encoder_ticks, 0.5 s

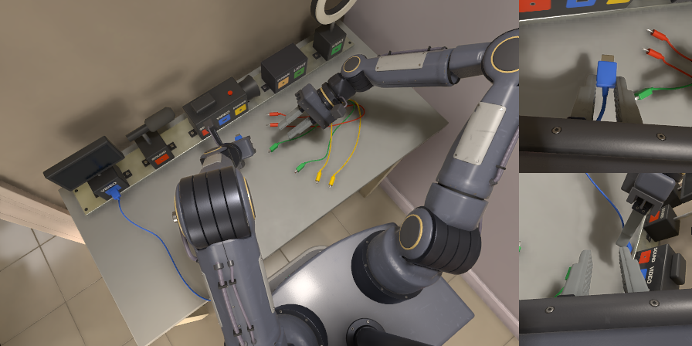R joints 47 43 37 102 18 46 10, 478 -161 151, 14 83 -55, 61 37 70, 29. L joints -35 56 -23 101 97 16 92, 544 -46 84, 42 -45 -79, -35 -88 31, 19. Torso joints 519. Base. Camera 155 119 954, 31 -17 -94, -57 -82 -4
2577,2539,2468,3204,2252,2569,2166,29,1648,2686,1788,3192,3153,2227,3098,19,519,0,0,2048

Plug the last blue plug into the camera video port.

2577,2539,2468,3205,2252,2568,2165,29,1460,2807,1676,3111,3434,2021,3077,0,519,0,0,2048
